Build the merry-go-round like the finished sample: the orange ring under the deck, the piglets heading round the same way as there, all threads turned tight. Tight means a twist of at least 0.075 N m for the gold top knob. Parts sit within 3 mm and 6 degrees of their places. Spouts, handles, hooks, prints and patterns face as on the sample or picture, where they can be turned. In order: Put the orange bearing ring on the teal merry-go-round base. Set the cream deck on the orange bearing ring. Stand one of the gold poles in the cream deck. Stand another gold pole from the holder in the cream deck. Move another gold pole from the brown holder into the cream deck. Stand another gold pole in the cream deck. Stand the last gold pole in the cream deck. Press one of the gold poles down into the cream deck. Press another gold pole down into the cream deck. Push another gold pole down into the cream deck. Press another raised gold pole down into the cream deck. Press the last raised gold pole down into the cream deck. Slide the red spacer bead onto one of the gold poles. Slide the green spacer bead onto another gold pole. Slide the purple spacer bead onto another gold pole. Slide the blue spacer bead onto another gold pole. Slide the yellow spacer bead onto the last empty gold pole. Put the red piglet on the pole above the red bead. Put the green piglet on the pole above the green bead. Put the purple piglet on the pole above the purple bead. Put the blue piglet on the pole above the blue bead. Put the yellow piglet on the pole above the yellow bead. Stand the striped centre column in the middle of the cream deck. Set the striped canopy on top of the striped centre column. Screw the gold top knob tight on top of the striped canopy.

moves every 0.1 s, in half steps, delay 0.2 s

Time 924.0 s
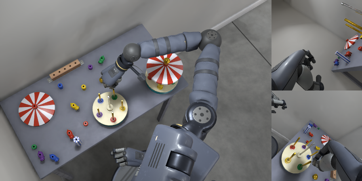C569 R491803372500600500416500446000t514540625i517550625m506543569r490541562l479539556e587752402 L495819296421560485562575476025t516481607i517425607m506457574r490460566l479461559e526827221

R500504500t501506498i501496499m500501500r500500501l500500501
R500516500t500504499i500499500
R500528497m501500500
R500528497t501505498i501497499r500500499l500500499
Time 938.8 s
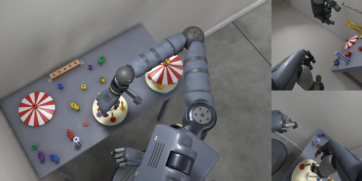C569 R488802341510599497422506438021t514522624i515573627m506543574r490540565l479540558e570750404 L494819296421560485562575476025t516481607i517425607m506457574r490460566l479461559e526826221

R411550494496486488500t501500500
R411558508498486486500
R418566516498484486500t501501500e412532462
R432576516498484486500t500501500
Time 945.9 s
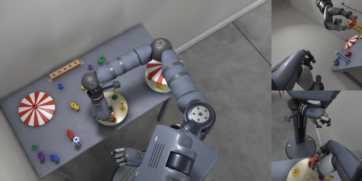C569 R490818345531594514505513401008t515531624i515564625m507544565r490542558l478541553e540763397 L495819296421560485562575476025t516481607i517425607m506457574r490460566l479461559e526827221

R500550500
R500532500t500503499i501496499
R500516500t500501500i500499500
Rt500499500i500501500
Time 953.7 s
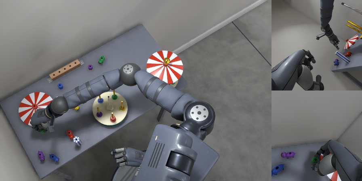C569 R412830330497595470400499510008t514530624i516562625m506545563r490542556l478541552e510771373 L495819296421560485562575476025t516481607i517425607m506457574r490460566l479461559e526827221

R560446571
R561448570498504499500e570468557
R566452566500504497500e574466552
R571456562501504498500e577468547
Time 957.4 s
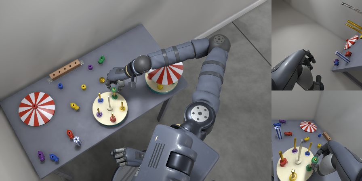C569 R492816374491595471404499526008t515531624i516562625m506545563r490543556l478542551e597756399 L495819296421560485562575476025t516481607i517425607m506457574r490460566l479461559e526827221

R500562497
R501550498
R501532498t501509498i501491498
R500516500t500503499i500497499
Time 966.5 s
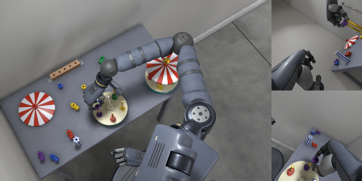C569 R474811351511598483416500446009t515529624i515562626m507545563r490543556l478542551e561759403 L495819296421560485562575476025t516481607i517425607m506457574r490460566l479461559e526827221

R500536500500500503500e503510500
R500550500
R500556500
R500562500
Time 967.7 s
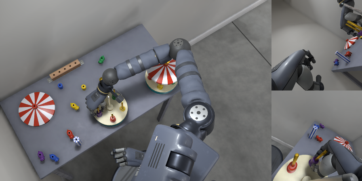C569 R474832351510598483416499446011t514528624i515564626m507545563r490543556l478542551e561769401 L495819296421560485562575476025t516481607i517425607m506457574r490460566l479461559e526827221

Rt500494500i500507500m500499505r500498504l500499504
Rt501497501m500499504r500499503l500499503
Rm500500507r500498507l501498506
Rm500500506r500500504l500499503
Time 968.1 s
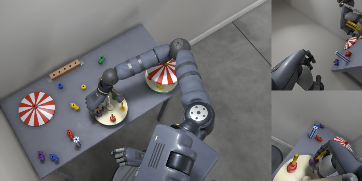C569 R474832351510598483416499446017t514524624i515568626m507544564r490543556l478541551e561769401 L495819296421560485562575476025t516481607i517425607m506457574r490460566l479461559e526827221

Rm500500506r500500504l500500503
Rm500500502r500500502l500500502
Rm500500502r500500502
Rm500500502
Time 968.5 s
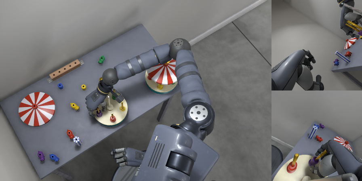C569 R474832351510598483416499446020t515522625i515572626m507544572r490541563l478540557e561769401 L495819296421560485562575476025t516481607i517425607m506457574r490460566l479461559e526827221

Rr500500502l501500501
R500496500t500501500i500498500r500499501
R500478500r500499501
R500454500499502502500r500499501l500499501e504474505
R497430500500510500500
R491418506500518500500
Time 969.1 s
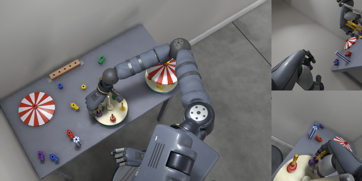C569 R474832351510598483416499446019t515523625i515571626m507544574r490541565l479540559e561768401 L495819296421560485562575476025t516481607i517425607m506457574r490460566l479461559e526827221

R469438523500522500500
R446468542501522498500t500499500i500501500
R430492551501522498500e459490496
R426504553500520500500
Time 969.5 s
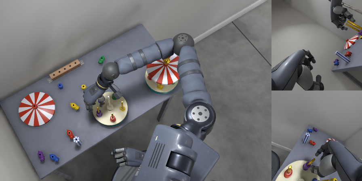C569 R472817352507598482411498454018t515523625i515570626m507544574r490540566l479539560e562760402 L495819296421560485562575476025t516481607i517425607m506457574r490460566l479461559e526827221

R428512554500520500500
R428520554500520500500
R426534556502522501500
R424544556502524501500e443516480
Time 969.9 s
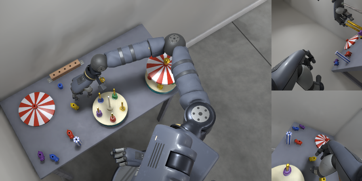C569 R457815363505598481405499469020t515522625i515571626m507544574r490540566l479539560e552760401 L494819296421560485562575476025t516481607i517425607m506457574r490460566l479461559e526827221

R424552556502524501500
R425558555503524500500
R430562551503524500500
R435562547502522501500
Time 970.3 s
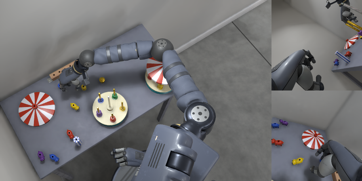C569 R441823375503598480401500485020t515522625i515571626m507544574r490540566l479539560e540764397 L495819296421560485562575476025t516481607i517425607m506457574r490460566l479461559e526827221

R448558539502516501500
R464552526502512501500
R482540515
R493526507
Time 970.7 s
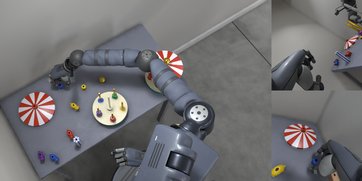C569 R426836386500598480400500501020t515522625i515571626m507544574r490540566l479539560e526772387 L495819296421560485562575476025t516481607i517425607m506457574r490460566l479461559e526827221

R498512503
R500504500
hold
hold
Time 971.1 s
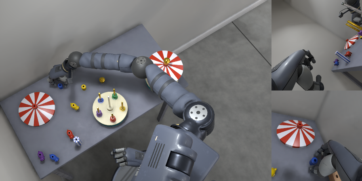C569 R423843389499598481400500505020t515522625i515571626m507544574r490540566l479539560e522776383 L495819296421560485562575476025t516481607i517425607m506457574r490460566l479461559e526827221

R500506500
R500512500t500506500i500494500
R500510497t500507500
R501504498500502500500i500493500
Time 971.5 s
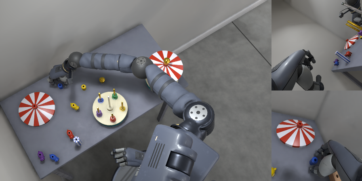C569 R423844389499598481400500505020t515522625i515571626m507544574r490540566l479539560e522776383 L495819296421560485562575476025t516481607i517425607m506457574r490460566l479461559e526827221

R500500500t500506500i500493500
Rt500505500i501493500
Rt500501499i500497499
Rt500506498i501493498m500500499r500500499l500501499
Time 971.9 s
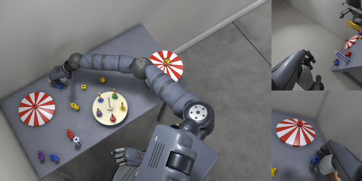C569 R423845389499598481400500506009t515529625i515564626m507544574r490540566l479539560e522777383 L495819296421560485562575476025t516481607i517425607m506457574r490460566l479461559e526827221

Rt501511496i502489496m500500497r500500497l501501498
Rt501515496i502487496l501500497
Rm500500497r500500497l501501497
Rm500500497r500500497
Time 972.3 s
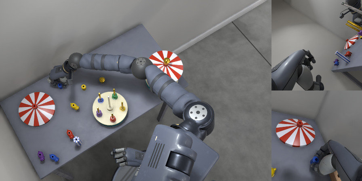C569 R423845389499598481400500506008t515530624i515562626m507544573r490540565l479539559e522777383 L495819296421560485562575476025t516481607i517425607m506457574r490460566l479461559e526827221

Ri502487496m500500497r500500497l501500498
Rm500500497r500500497l500500498
R500496500
R503480500m500500497r500500497l500500498e505482511
R510462497
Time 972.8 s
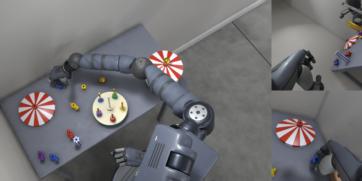C569 R423845389499598481400500506007t515530624i516562626m507544569r490540561l479540555e522777383 L495819296421560485562575476025t516481607i517425607m506457574r490460566l479461559e526827221

R526452491t502514496m500500497r500501498l500501498
R544450482
R557448479m500500497r499501499
R562448475
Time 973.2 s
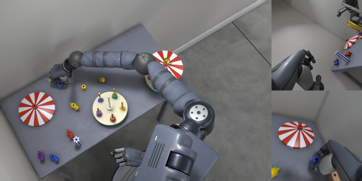C569 R425838388499598481400500506007t515530624i516562626m507544566r491540558l479540553e526772387 L494819296421560485562575476025t516481607i517425607m506457574r490460566l479461559e526826221

R563448473m500501498r499501499l500501499e564456538
R566448473
R571446472
R575444470500498500500r500502499
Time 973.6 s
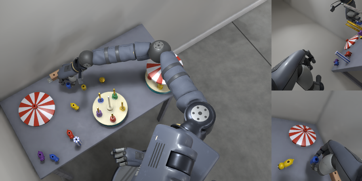C569 R438827383498598481400499506007t515531624i516562626m507544563r490541557l478541552e541763397 L495819296421560485562575476025t516481607i517425607m506457574r490460566l479461559e526827221

R578446469
R581448469e573470515
R581448469e575466511
R579454468
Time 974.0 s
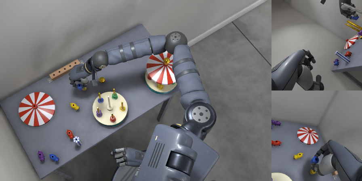C569 R454816377498598482400499506008t515531624i516562626m507545563r490543556l478542551e557756402 L495819296421560485562575476025t516481607i517425607m506457574r490460566l479461559e526827221

R567466471
R551480480
R531494487
R515504493
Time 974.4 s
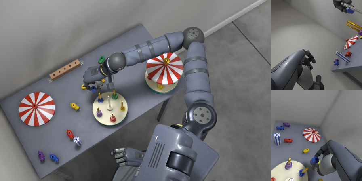C569 R470806370498598482400499506008t515531624i516562626m507545562r490543556l478542551e572751404 L495819296421560485562575476025t516481607i517425607m506457574r490460566l479461559e526827221

R505504496500500500500
hold
R500500500
hold
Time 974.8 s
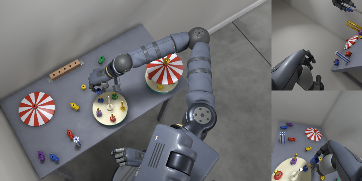C569 R475806368498598481400499506008t515531624i516562626m507545563r490543556l478542551e576751403 L495819296421560485562575476025t516481607i517425607m506457574r490460566l479461559e526827221

R500502500
R500506500
R500512500499500502500
R500512500
R500512503
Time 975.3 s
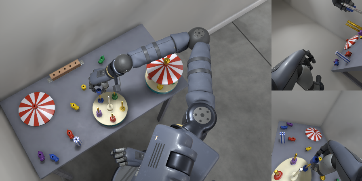C569 R475806368498598482400499506008t515531624i516562626m507545562r490543556l478542551e576751403 L495819296421560485562575476025t516481607i517425607m506457574r490460566l479461559e526827221

R499510502
R500510500
hold
hold
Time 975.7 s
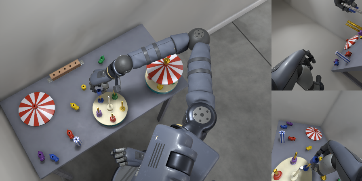C569 R475809368497598481400498506008t515531624i516562626m507545563r490543556l478542551e576753403 L495819296421560485562575476025t516481607i517425607m506457574r490460566l479461559e526827221

hold
R500516500
R500536500
R499550502
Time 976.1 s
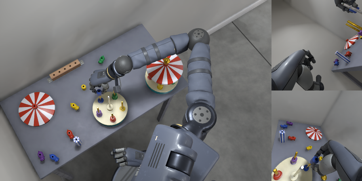C569 R475810368497598481400498506008t515531624i516562626m507545563r490543556l478542551e576753403 L495819296421560485562575476025t516481607i517425607m506457574r490460566l479461559e526827221

R499556502
R500562500e491520499
R500564500
R499550502
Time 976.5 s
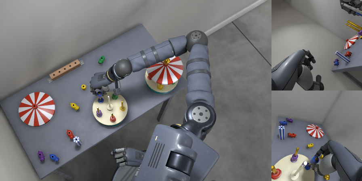C569 R475819369497598481400498506008t515531624i516562626m507545562r490543556l478542551e575757403 L495819296421560485562575476025t516481607i517425607m506457574r490460566l479461559e526827221

R500532500t501510497i501490497
R500514500t500503499i500497499
R500504500t500499500i500501500
Rt500498500i500502500
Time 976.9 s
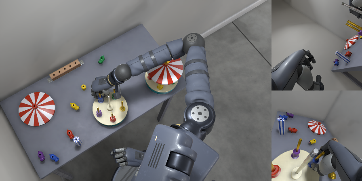C569 R475830369497598481400498506008t515530624i516562626m507545562r490543556l478542551e573761403 L495819296421560485562575476025t516481607i517425607m506457574r490460566l479461559e526827221

Rt500497500i500503500
Rt500496500i500504500
Rt500493500i500508500m500499505r500498503l501498502
Rt500495500i500506500m500499506r500497504l500499503
Rm499500506r500499505l501498506
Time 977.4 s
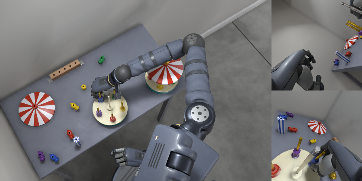C569 R475831369497598481400498506012t515528624i515565626m507545562r490543556l478542551e573762403 L495819296421560485562575476025t516481607i517425607m506457574r490460566l479461559e526827221

Rm499500506r500499503
Rm499500505r500500502l500500503
Rm500500502r500500502l500500502
Rm500500502r500500502l500500502
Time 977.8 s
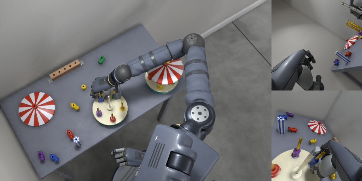C569 R475831369497598481400498506020t515522624i515572626m506544569r490541561l479540556e573761403 L495819296421560485562575476025t516481607i517425607m506457574r490460566l479461559e526827221

Rm500500502r500500502
Rm500500502r500500502
R500496500t500501500r500500502
R500480500m500500501r500500502
R498460499500498500500
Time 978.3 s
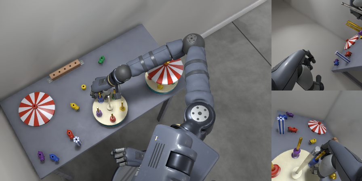C569 R475831369497598481400498506020t515522624i515572626m506544574r490541564l478540559e573761403 L495819296421560485562575476025t516481607i517425607m506457574r490460566l479461559e526827221

R495450504498488499500l501499501
R489456509497476498500t500499500
R472484522494470498500
R459514534494470498500
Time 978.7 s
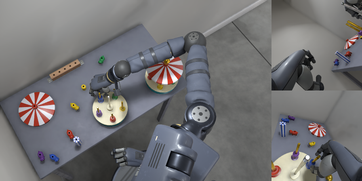C569 R474822369499598480400499500020t515523624i515572626m506544574r490540566l479539560e574758403 L495819296421560485562575476025t516481607i517425607m506457574r490460566l479461559e526827221

R454532538494470498500
R452536537494470498500
R453538535494470498500
R455540537496470499500
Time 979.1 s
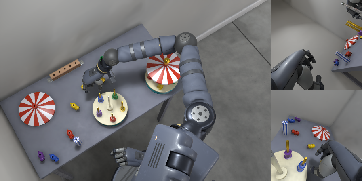C569 R466825376505597476403500477020t515522624i515572626m506544574r490540566l479539560e565760403 L495819296421560485562575476025t516481607i517425607m506457574r490460566l479461559e526827221

R454544538497468498500e413536471
R455546537497468498500e402532463
R462544530497476498500
R475542522498484499500
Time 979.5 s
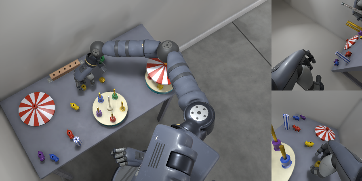C569 R456834384513596474411500455020t515522624i515572626m506544574r490540566l479539560e548769398 L495819296421560485562575476025t516481607i517425607m506457574r490460566l479461559e526827221

R489532512500492500500
R498522506
R500512503
hold
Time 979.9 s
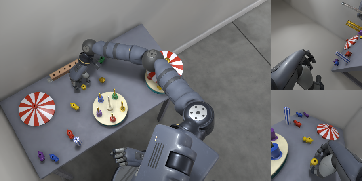C569 R452842388516595473416499446020t515522624i515572626m506544574r490540566l479539560e533775391 L494819296421560485562575476025t516481607i517425607m506457574r490460566l479461559e526827221

hold
hold
R502506501
R500512500t500504500i500494500
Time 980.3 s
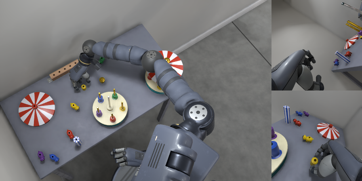C569 R452843388516595474416500446020t515522624i515572626m506544574r490540566l479539560e533776390 L495819296421560485562575476025t516481607i517425607m506457574r490460566l479461559e526827221

Rt500505500
R499502502t500505500i500493500
Rt500505500i500493500
Rt500504500i500493500
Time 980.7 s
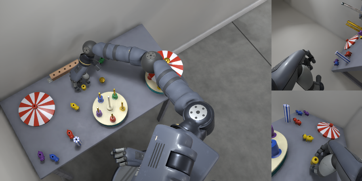C569 R452845388516595474416500446015t515525624i515567626m506544574r490540566l479539560e532777389 L495819296421560485562575476025t516481607i517425607m506457574r490460566l479461559e526827221

Rt500504500i500493500
Rt500502500i500496499
Rt500507498i501492497m500500498r500500499l500501498
Rt501513496i502488495m500500497r500500497l500500497
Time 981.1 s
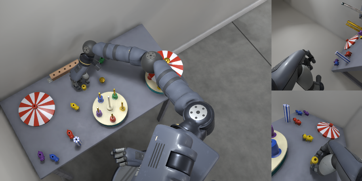C569 R452845388516595474416500446010t515528625i515562626m506544574r490540566l479539560e532777389 L495819296421560485562575476025t516481607i517425607m506457574r490460566l479461559e526827221

Rt501514496i502488496l501500497
Rt502515496i502487496m500500497r500500497l501500497
Rm500500497r500500497
Rm500500497l500500498
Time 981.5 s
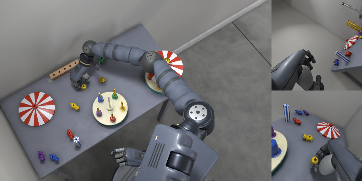C569 R452845388516595474416500446008t515529624i516560625m506544572r490540563l479539557e532777389 L495819296421560485562575476025t516481607i517425607m506457574r490460566l479461559e526827221

Rm500500497r500500497l500500498
hold
R500496500m500500497r500501497l500501498
R500478500
R503454500500502500500
